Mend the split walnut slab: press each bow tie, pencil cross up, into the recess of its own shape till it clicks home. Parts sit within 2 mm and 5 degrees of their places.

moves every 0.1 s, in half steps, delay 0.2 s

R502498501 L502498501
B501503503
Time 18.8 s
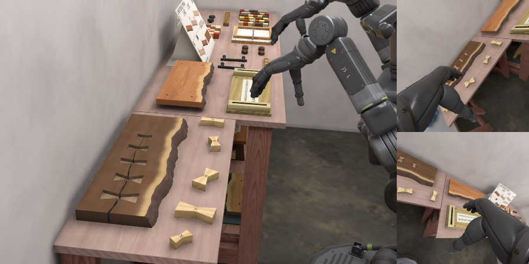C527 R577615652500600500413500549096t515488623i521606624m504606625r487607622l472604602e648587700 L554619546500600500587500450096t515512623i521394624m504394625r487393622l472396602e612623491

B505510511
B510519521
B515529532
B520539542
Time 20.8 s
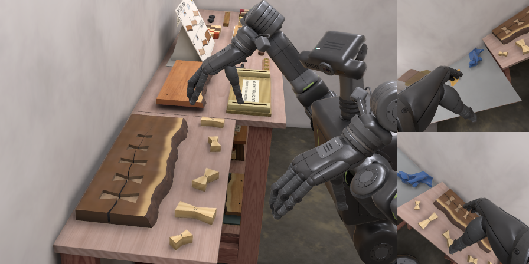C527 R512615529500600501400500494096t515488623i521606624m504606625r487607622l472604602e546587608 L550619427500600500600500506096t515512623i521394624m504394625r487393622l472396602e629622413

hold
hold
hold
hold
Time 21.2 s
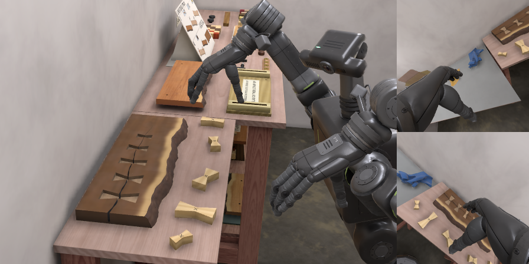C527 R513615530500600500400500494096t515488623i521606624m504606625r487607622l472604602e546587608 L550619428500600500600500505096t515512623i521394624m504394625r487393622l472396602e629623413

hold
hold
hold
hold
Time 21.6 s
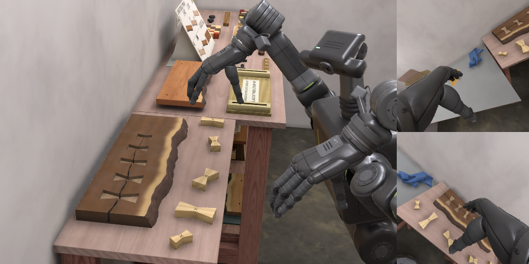C527 R513615530500600500400500494096t515488623i521606624m504606625r487607622l472604602e546587608 L550619428500600500600500505096t515512623i521394624m504394625r487393622l472396602e629623413

hold
Ri501500500r500495501
Rm501500500r500472499l501485506
Ri502500500m502500500r501440477l505454502
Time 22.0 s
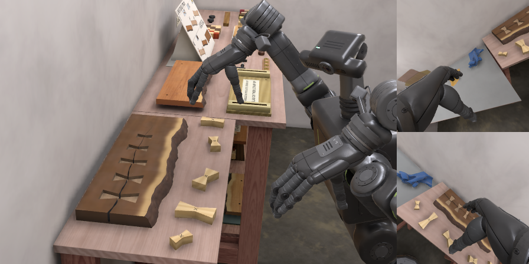C527 R513615529500600500400500494096t515488623i521606624m504606625r487607622l472604602e546587608 L550619428500600500600500505096t515512623i521394624m504394625r487393622l472396602e629623413

Rr502442452l507437477
Rr505467448l506453454
Rr503492468l504481457
Rr500499492l500499479
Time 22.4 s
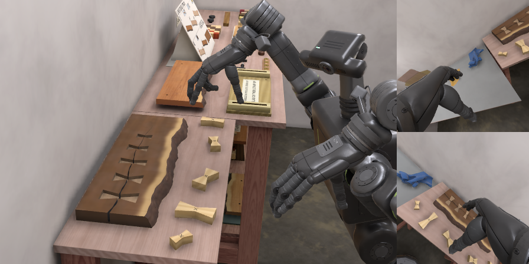C527 R513615530500600500400500494096t515488623i523605624m506606625r490542588l477546594e546587608 L550619428500600500600500505096t515512623i521394624m504394625r487393622l472396602e629623413

Rr500500498l501500496
R499498498500498500500t500504501i501493501m500496500r499500498l501501498
R492498481500492500500t500510501i501487501m500490500
R485498463500484500500t500511501i500486501m500488500r500500498
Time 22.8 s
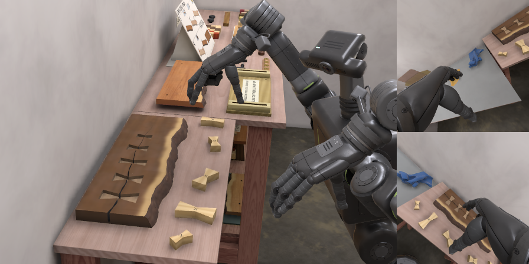C527 R513615530500600500400500494096t515488623i523605624m506606625r490540569l479538562e546587608 L550619428500600500600500505096t515512623i521394624m504394625r487393622l472396602e629623413

R476498442500476500500t500513500i500488500m500488500
R468500424500470500500t500511500i500496500m500489500
R463500410498464499500t500506500i500496500m500495500
R458504400498460501500t500503500i500499500m500499500
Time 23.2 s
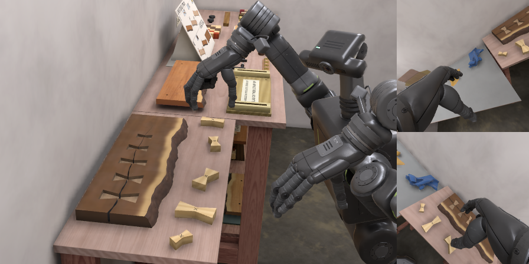C527 R509615521501600501401501483073t515502624i524588626m506592625r490540566l479539560e544588603 L550619428500600500600500505096t515512623i521394624m504394625r487393622l472396602e629623413

R458516400498460501500t500510500i500495500m500497500r500500499l500500499
R461538405499462502500t500502500i500500499m501499500r499500500
R467566419499466502500t500499500i500501500m501498500r499500500
R473588435498472501500i500502500r500500501
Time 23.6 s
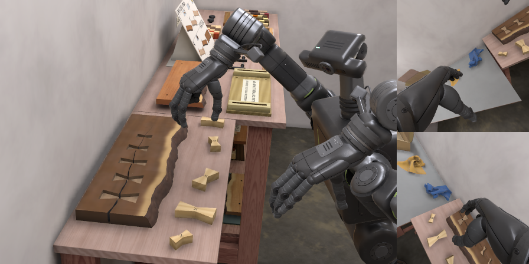C527 R501617502501600500409501458061t515511624i524585626m506587625r490540566l479539559e539594588 L550619428500600500600500505096t515512623i521394624m504394625r487393622l472396602e629623413

R480606451498480501500
R486612465498486499500
R492616475500490500500
R494618482500492500500l500500501e474548497
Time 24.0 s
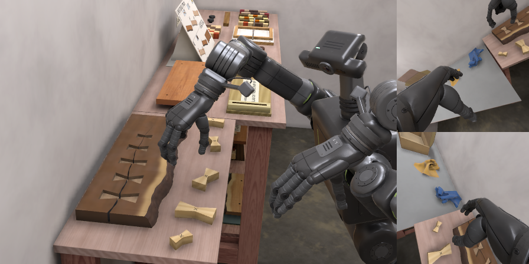C527 R496635490500600500418500443064t515508624i524587625m507587625r490540566l479539559e533604580 L550619428500600500600500505096t515512623i521394624m504394625r487393622l472396602e629623413

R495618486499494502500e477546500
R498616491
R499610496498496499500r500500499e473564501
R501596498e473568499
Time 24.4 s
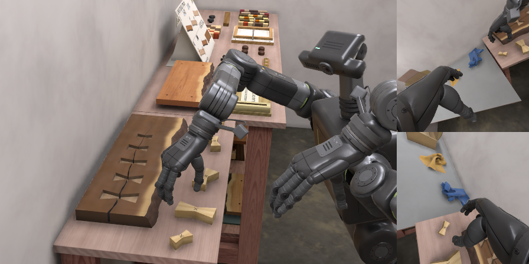C527 R494658486500600501421500439064t515507624i524587625m507586625r490540567l478539560e528613579 L550619428500600500600500505096t515512623i521394624m504394625r487393622l472396602e629623413

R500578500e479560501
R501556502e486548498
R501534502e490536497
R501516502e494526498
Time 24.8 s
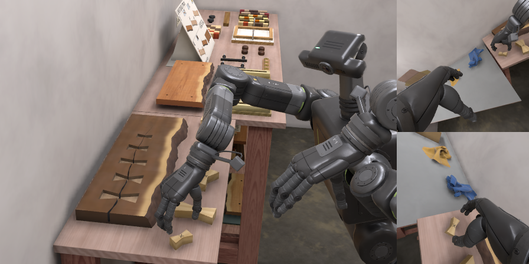C527 R494676485501600500422500438064t515507624i524587625m507586625r490540566l478539560e523625580 L550619428500600500600500505096t515512623i521394624m504394625r487393622l472396602e629623413

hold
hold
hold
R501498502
